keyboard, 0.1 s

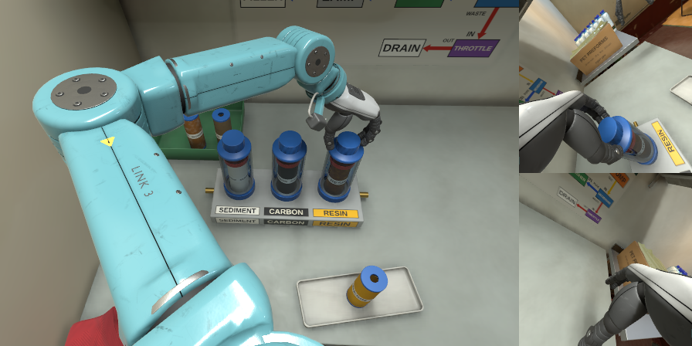R 513 413 138, 0 100 0, 53 0 85, 96, tips 15 -12 123, 21 106 124, 4 106 125. L 159 456 395, 0 100 0, -98 0 -22, 51, tips 15 -14 124, 21 -80 126, 4 -80 125. Base. Camera 671, -2 82 58, 100 2 0

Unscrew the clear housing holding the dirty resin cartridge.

L> f1 w1 e11
